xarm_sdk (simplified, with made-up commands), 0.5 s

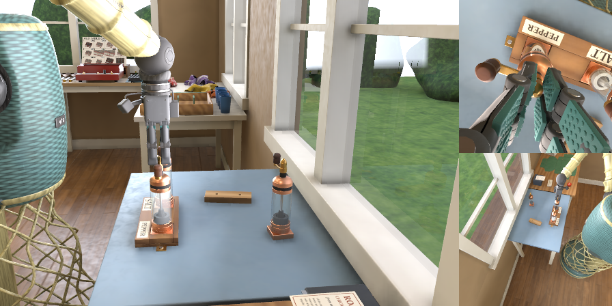R 514 -192 1011, 0 0 -100, -21 98 0, 10. Base. Camera 711 -1111 1310, -3 95 -30, 100 4 1
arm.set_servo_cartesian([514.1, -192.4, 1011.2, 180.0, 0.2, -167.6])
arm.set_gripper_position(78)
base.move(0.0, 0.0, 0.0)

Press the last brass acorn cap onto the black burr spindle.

arm.set_servo_cartesian([513.5, -192.9, 1022.8, 180.0, -0.1, -167.7])
arm.set_gripper_position(0)
